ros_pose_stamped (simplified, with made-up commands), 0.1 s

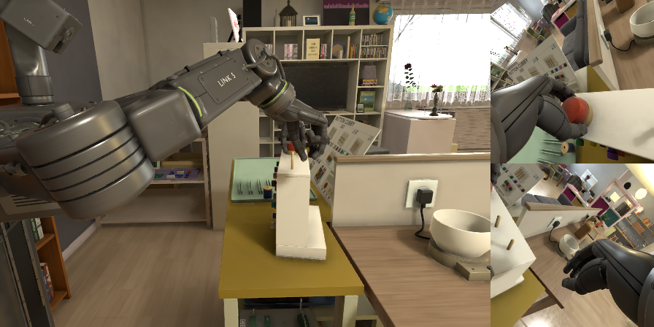R 581 -282 1062, 14 0 -99, 99 -3 14, 6, tips 12 30 105, 20 48 105, 5 48 105, -8 34 56, -17 33 50. L 668 -36 1016, 0 0 -100, -97 -23 0, 39, tips 12 -14 104, 20 -65 105, 5 -66 105, -8 -35 48, -18 -35 43. Base. Camera 308 -769 1200, 27 92 -27, 96 -29 -2
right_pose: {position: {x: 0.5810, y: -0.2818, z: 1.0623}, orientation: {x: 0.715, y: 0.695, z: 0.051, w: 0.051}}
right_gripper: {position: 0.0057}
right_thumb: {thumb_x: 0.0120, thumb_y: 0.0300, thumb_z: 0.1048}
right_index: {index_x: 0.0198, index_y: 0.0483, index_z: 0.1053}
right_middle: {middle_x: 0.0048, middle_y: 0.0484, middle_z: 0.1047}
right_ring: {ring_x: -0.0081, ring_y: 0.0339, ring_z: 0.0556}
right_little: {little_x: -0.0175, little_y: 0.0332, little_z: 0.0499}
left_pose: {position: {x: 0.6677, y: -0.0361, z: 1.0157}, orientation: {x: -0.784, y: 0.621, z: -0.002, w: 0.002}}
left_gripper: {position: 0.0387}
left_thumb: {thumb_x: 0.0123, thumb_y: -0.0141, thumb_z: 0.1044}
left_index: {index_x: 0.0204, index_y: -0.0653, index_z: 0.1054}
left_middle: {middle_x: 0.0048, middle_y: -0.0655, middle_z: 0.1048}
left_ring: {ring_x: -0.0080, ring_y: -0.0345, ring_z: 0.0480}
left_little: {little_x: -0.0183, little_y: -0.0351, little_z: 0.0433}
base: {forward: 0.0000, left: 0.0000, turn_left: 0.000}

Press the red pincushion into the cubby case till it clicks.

right_pose: {position: {x: 0.5824, y: -0.2821, z: 1.0616}, orientation: {x: 0.715, y: 0.695, z: 0.050, w: 0.051}}
right_gripper: {position: 0.0056}
right_thumb: {thumb_x: 0.0116, thumb_y: 0.0306, thumb_z: 0.1041}
right_index: {index_x: 0.0191, index_y: 0.0477, index_z: 0.1052}
right_middle: {middle_x: 0.0048, middle_y: 0.0485, middle_z: 0.1047}
right_ring: {ring_x: -0.0082, ring_y: 0.0339, ring_z: 0.0549}
right_little: {little_x: -0.0173, little_y: 0.0332, little_z: 0.0501}
left_pose: {position: {x: 0.6676, y: -0.0363, z: 1.0021}, orientation: {x: -0.783, y: 0.621, z: -0.001, w: 0.001}}
left_gripper: {position: 0.0233}
left_thumb: {thumb_x: 0.0168, thumb_y: -0.0482, thumb_z: 0.0934}
left_index: {index_x: 0.0181, index_y: -0.0461, index_z: 0.1014}
left_middle: {middle_x: 0.0048, middle_y: -0.0477, middle_z: 0.1000}
left_ring: {ring_x: -0.0081, ring_y: -0.0352, ring_z: 0.0474}
left_little: {little_x: -0.0179, little_y: -0.0345, little_z: 0.0437}
base: {forward: 0.0000, left: 0.0002, turn_left: 0.000}
